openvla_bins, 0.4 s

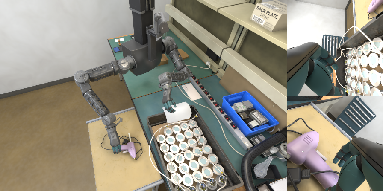R -187 369 1115, -1 75 67, 35 63 -70, 57, tips 12 10 124, 21 82 125, 4 82 125, -12 83 121. L 203 90 1072, 60 78 18, 52 -55 65, 44, tips 15 -17 125, 21 -76 126, 4 -77 126, -12 -77 122. Base. Camera 1921, -5 -66 -75

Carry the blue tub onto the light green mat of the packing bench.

154 101 78 127 152 128 150 129 128 128 128 128 128 128 128 128 128 128 128 138 143 115 130 125 127 117 128 128 128 128 128 128 128 128 128 128 128 128 128 128 128
